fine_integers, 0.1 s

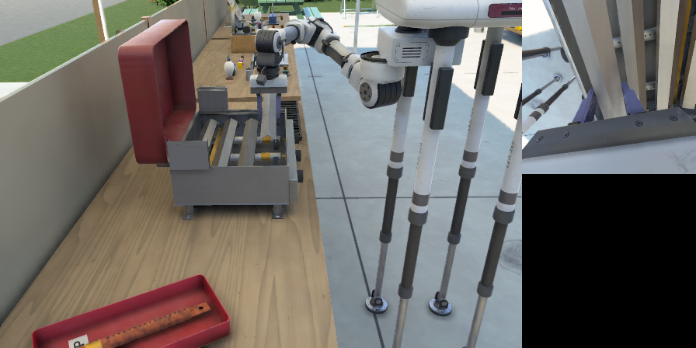R 588 39 202, 1 -1 -100, 100 1 1, 44. Base. Camera 553 1380 674, 4 -89 -45, -100 -3 -3
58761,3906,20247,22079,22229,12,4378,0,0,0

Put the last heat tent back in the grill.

58125,9021,19785,22050,22275,67,3378,-1,0,1
